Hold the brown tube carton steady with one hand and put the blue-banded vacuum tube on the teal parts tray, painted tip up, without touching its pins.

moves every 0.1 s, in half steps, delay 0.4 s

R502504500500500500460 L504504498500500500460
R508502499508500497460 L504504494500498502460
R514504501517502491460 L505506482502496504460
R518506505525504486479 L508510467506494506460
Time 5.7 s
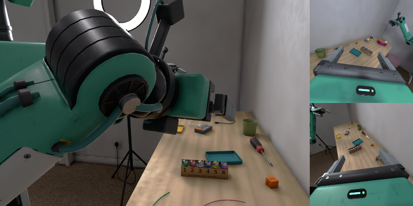C513 R516526337549542577585497448110e419558282 L523527507543520412411495456110e443585543

R520506507531504486500 L509514453509490509471
R521506509535506486500 L509516447509488511500
R521506509537508484500 L508516445509488511500
R521504509535508484500 L508518445509488511500
R520504507535510486500 L509518447507488512500e492500505
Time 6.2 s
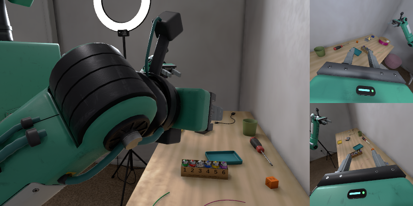C513 R519526339553525581584499446066e417566286 L524529501546526415413493451035e442585544

R521504509535512488500 L509518447507488512500
R521504509535512490500 L509518447509490511500
R519504509533514490500 L509516447509490511500
R519506511534516492500 L509518449509488511500
R519504513536516494500 L509518447509488509500
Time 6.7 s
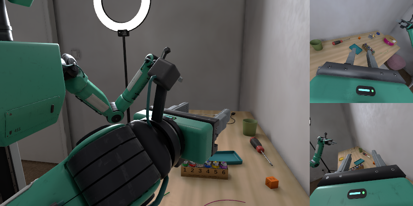C513 R523527343561490579580507440066e415582298 L525533487551537423420488441035e443584544

R519506511534516494500 L509518449509488509500e512490501
R519508513534518496500 L509518447509488511500e518490497
R517508515534520500500 L509520447509488511500e522488497
R515510517534522502500 L507520447509490511500
R515514517532522502500 L507520449509490511500
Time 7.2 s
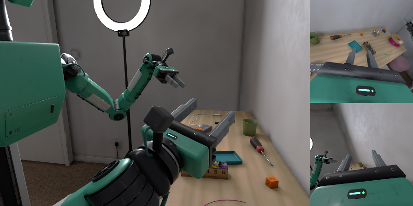C513 R527527347569463563572521434066e413596316 L526537473555549432428487432035e449581544

R517522519530522504500 L509520449509488511500
R520530523529524508500e461510487 L509522447509488511500
R514530531527522508500e464480410 L509520449507488512500
R504534538524520506500e476460375 L507518455507490510500
R503552542519520511500 L507520457507492510500
